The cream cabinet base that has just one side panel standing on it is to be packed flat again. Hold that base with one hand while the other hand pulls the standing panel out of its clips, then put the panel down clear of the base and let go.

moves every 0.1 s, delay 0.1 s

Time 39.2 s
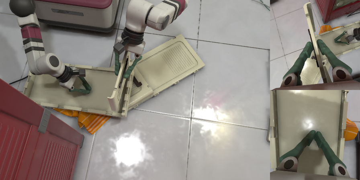C570 R452739334553583480465500406000e397677396 L491681328474577442405490530014e541665400

hold
hold
R499495502 L514505499499497504500
R499479502500500501510 L529508500497493508500
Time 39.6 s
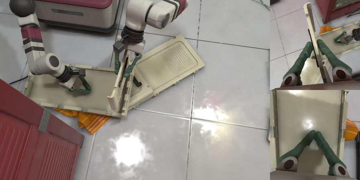C570 R452739334553583480465500406000e397677396 L491679328474577442405490529014e541664400

R498462498499499500508 L540508502495491511500
R493456495499499499526 L547508503494489512500
R489455489499497500500 L550510504493486512500
R488456483498495500537 L550510505492484511500
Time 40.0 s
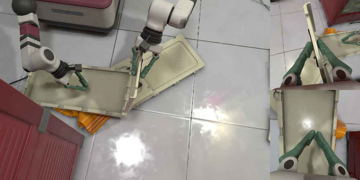C570 R450725333553583480465499406005e396681399 L508683329470569434405476518014e553654417

R494460480497494502500 L550511507491482510500
R500466479495493503540 L550513510490481510500
R505471481494494504540 L550514513490480509500
R506477483494496504540 L548513514490480509500
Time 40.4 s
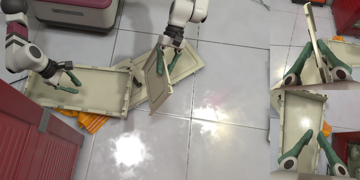C570 R447707325552583480474493404019e393669390 L530689333480555419408461497014e558644432

R505485489496497503533 L537509513491485507500
R502492494498498502500e503488495 L529507512493488504500
R502494495498499501500e501498498 L524506511495489503500e499508514
R502495496498499501500 L522505510495490504500e500505510
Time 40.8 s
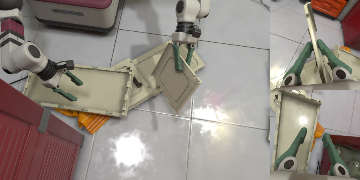C570 R449700319549584478480486403054e395658385 L547693339497542409415451480014e558647443

R502494497 L530505515493487505500e500502512
L539507522492482507500e499507517
L544508527491478509500e497512521
L547507529491476508500e496514522
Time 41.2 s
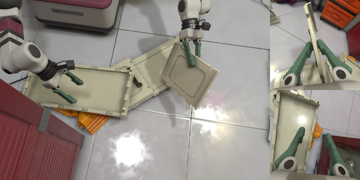C570 R450698318549584477481484403060e396656385 L560696346514533407425442468014e557648449

L546506529492476508500
L545505530493475509500
L544504530494474509500
L542504529495473509500
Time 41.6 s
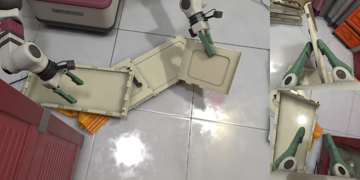C570 R450698318549584477481484403060e396657384 L581699359544526414449428452014e555653457

L540505528496473509500
L537506526497473509500
L535507525498473510500
L532508523499473510500
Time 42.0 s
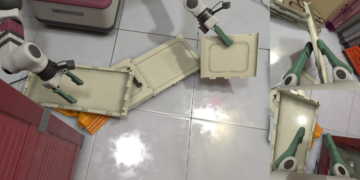C570 R450698318549584477481484403060e396657384 L599701372571529436482420443014e553657460

L529510522499473510500
L526513521500473510500
L523519519501475510500
L519527517501478510500
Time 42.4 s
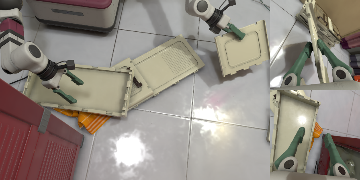C570 R450698318549584477481484403060e396657384 L612706383586541470518419444014e553661455

L513531511500485507500
L506530504499493503500
L500526499
L497521497500501500500
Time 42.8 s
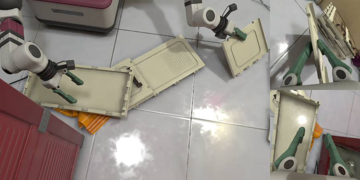C570 R450698318549584477481484403060e396657384 L619719389586550491539423450014e548672447

R500499500 L496518499500502500500
L496516502500501500507
L495516505
L495518506501500498527
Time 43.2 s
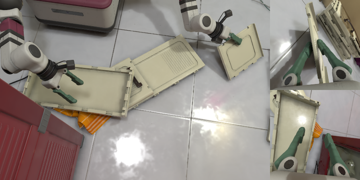C570 R450698318549584477481484403060e396657384 L617728389586550490539423450014e544679445

L496520505
L497518503500501500531
L498518503
L498517502500500500500
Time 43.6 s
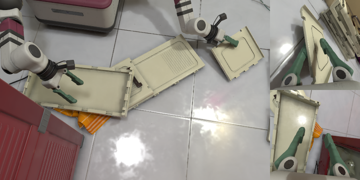C570 R450698318549584477481484403060e396657384 L616736391587548490537422449035e539685444

L498512501
hold
hold
L495502508
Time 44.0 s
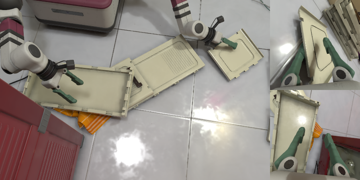C570 R450698318549584477481484403060e396657384 L615741392587548490537422449049e537687442

L489501517
L483500525500500500503
L480496529500500500511
R500500500 L482485527
